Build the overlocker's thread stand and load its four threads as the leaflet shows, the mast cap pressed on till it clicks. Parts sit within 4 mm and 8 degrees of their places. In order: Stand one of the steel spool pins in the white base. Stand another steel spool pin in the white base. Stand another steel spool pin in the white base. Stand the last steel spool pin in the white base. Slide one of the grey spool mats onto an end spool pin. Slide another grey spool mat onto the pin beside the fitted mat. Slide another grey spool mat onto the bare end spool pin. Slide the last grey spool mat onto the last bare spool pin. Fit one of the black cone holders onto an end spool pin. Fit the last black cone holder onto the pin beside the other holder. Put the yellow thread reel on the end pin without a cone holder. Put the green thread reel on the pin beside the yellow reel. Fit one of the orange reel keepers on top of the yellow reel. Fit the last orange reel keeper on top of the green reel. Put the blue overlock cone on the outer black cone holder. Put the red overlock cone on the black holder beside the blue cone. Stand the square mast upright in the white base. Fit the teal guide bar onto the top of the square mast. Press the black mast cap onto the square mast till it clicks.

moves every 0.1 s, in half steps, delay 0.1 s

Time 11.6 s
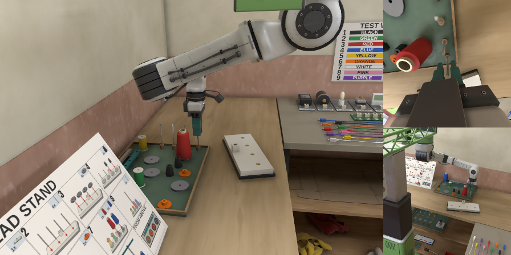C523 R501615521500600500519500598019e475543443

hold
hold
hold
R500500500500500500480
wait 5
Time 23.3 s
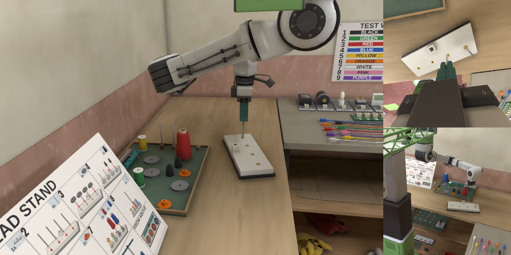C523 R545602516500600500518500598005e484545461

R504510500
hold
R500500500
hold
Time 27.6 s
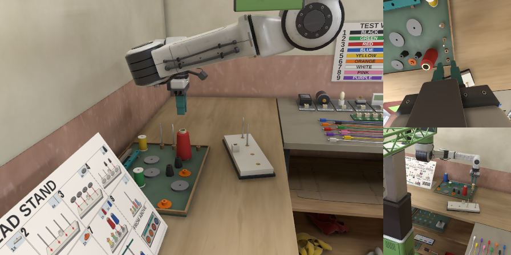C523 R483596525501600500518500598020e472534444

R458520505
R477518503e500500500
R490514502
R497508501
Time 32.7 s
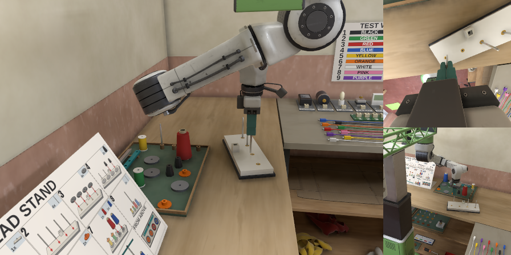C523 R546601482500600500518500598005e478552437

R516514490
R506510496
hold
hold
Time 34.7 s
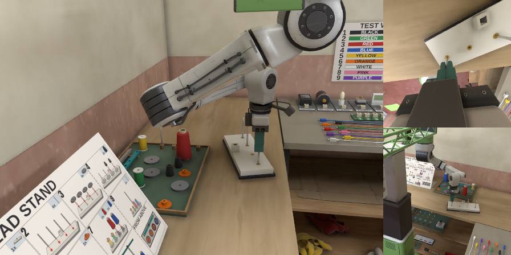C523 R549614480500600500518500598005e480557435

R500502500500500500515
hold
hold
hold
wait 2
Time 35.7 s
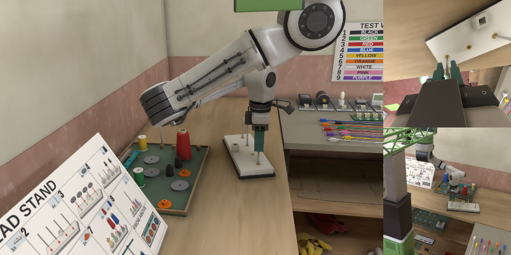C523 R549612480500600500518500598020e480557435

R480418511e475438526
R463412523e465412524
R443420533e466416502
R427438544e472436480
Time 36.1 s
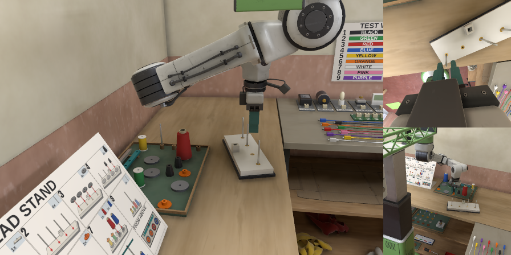C523 R542593484500600500518500598020e473541439

R414458549e478450470
R407476554
R406492556
R404502555
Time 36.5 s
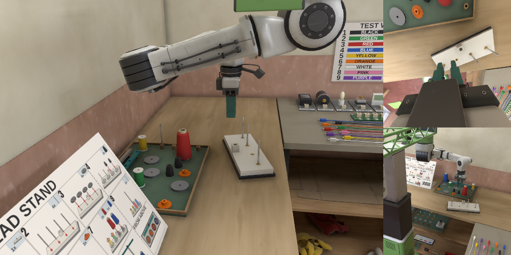C523 R523587495501600500518500598020e470533433

R404506555e495484491
R404510555e496484498
R406512556e498486508
R406512556
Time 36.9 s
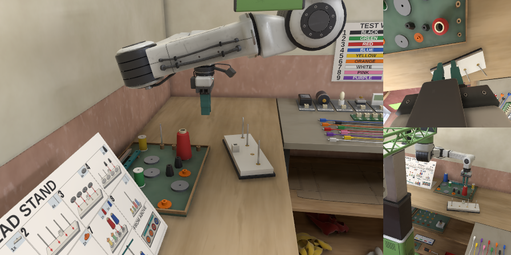C523 R503589507501600499518500598020e469531432

R406512556
R404512555
R409514555
R412518552
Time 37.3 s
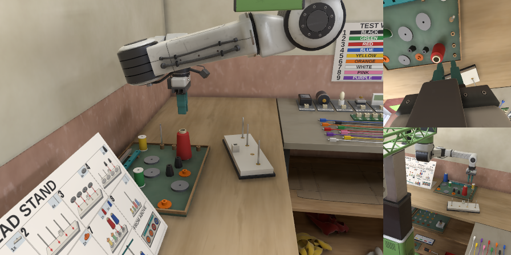C523 R484592518501600500518500598020e470530437

R422520546
R433520540
R447522533
R461524526
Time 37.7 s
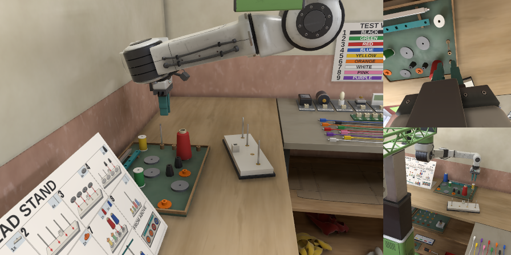C523 R469596527501600500518500598020e472532445

R475522515
R488518508
R496512505
R499504502
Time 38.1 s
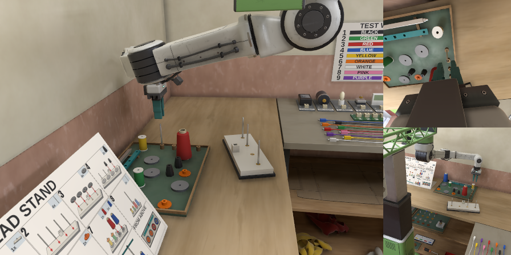C523 R465600529501600500518500598020e473533447

hold
hold
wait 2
R501508498
R501522498
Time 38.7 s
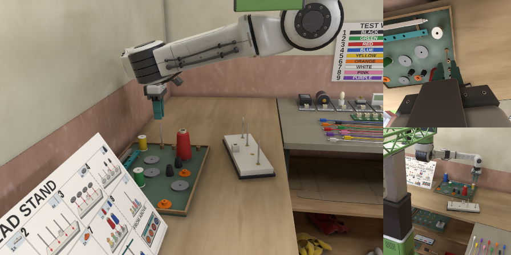C523 R465600529500600500518500598020e473533447

R501540498
R501552498
R501554498
R500544500e507516508
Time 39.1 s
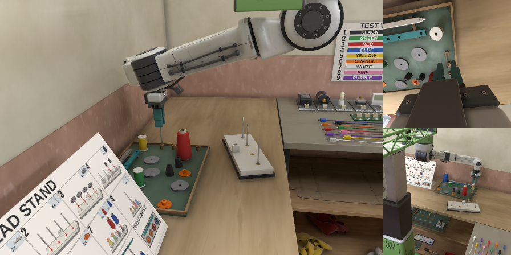C523 R465610528500600500518500598020e475539447

R502532501
R500518500
R500508500
R500502500
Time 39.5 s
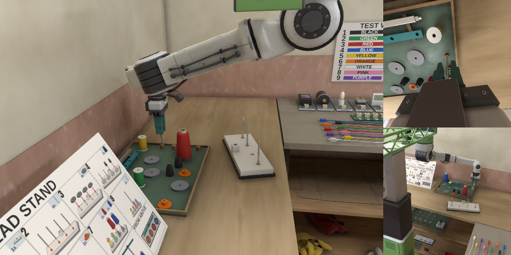C523 R465615529500600500518500598020e476540448

hold
hold
R501500498500500500480
hold
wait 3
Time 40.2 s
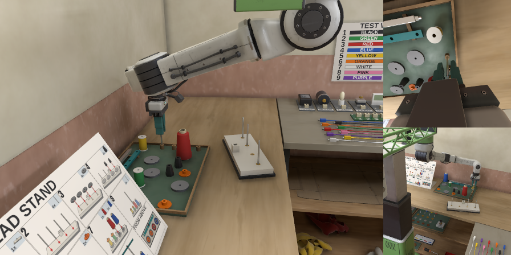C523 R466615528500600500518500598010e476540448

hold
hold
hold
R500492500
R500478500
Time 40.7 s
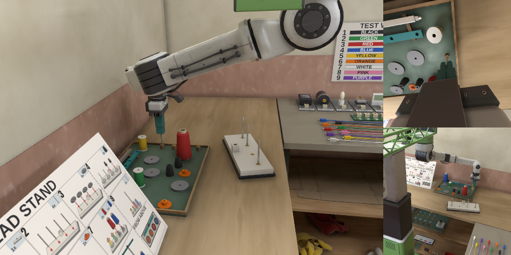C523 R466615528500600500518500598005e476540448

R508462497
R521450492
R548450482
R577458471e486486469
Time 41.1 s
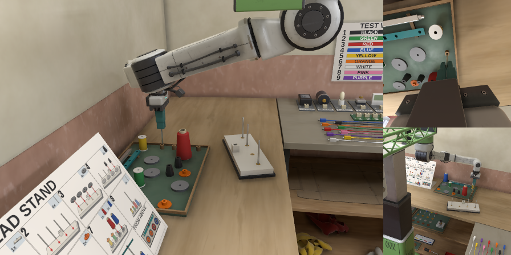C523 R468607527500600500518500598005e473537445

R600470464e488492468
R607478459e493500472
R610484458e498508481
R610488458e502514490
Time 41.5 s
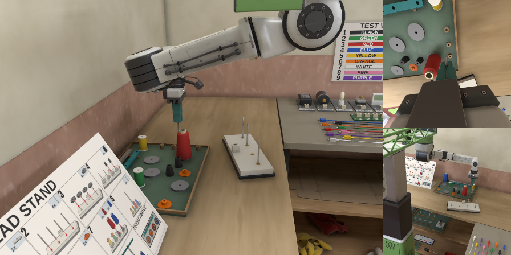C523 R489601520500600500518500598005e472537439

R611490461e503512497
R611490461e506514505
R611492459e508514512
R611492459e511516520
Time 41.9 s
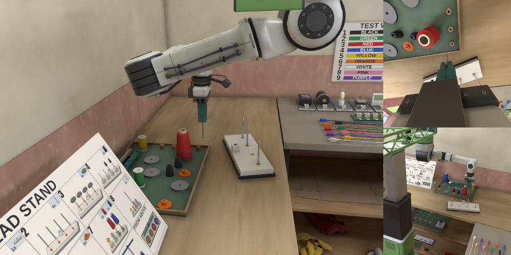C523 R508599513500600500518500598005e472539438

R609494460e515518529
R606500461e519522535
R597506465
R585510469
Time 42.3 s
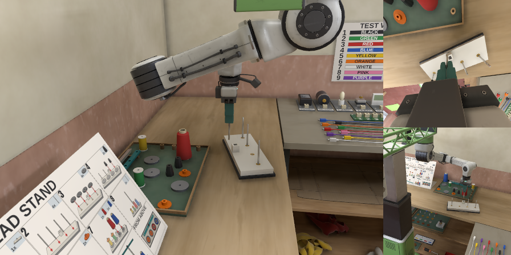C523 R534598503500600500518500598005e476544445

R566516475
R550522481
R532522488
R516520494
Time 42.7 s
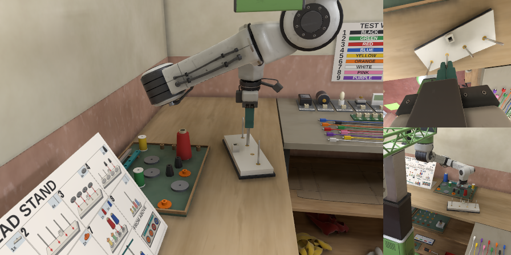C523 R547602498500600500518500598005e480550450

R505512498
R500506500
hold
hold
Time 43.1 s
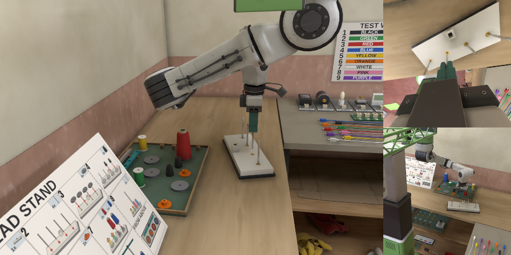C523 R548605498500600500518500598005e481551449

hold
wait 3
R503510499e499496502
R503520499e502502501
R502524501
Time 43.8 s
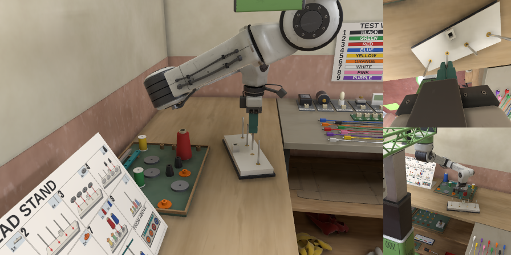C523 R548607498500600500518500598005e481551450

R500522500
R500522500
R500524500
R500522500
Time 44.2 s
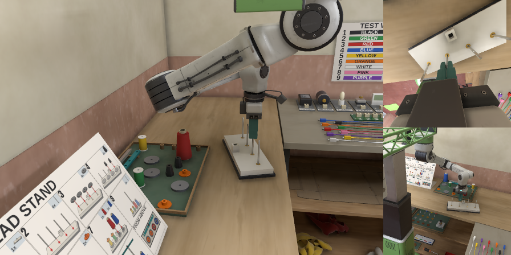C523 R548612498500600500518500598005e482553448

R500518500
R501510498
hold
hold
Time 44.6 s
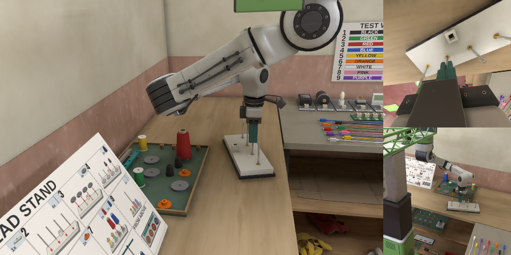C523 R548614498500600500518500598005e482554448

R500500500500500500540
R500500500500500500540
R500500500500500500540
R500500500500500500540
R500500500500500500540
R502500501500500500540
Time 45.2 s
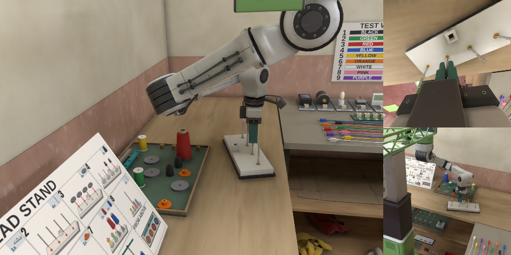C523 R548614498500600500518500598018e482554447

R502500501500500500540
R500498500499500502539
hold
R500500500500500500500
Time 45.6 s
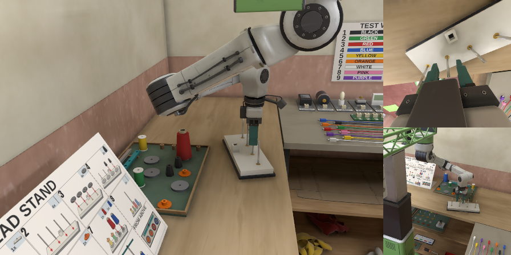C523 R548614498500600500518500598051e482554448

hold
hold
R500496500
R500486500
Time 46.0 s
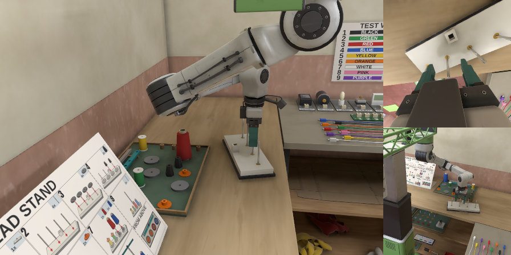C523 R548614498500600500518500598066e482554448

R495474497
R471462491e479470484
R444454483
R419458476
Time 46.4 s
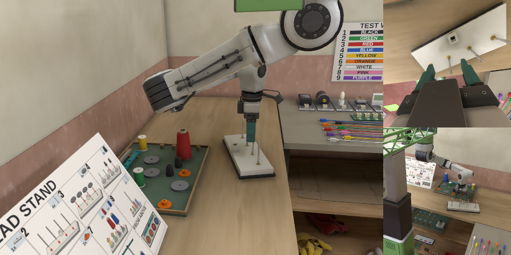C523 R544608497500600500518500598066e480552447

R404470469
R399480462e464458400
R398482458e471456396
R402484450e480458394
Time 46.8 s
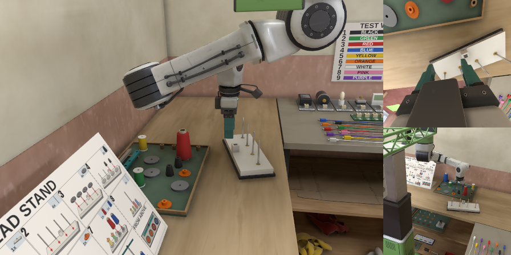C523 R524602490500600500518500598066e472543429

R405484443
R411484435
R415482430
R420484430
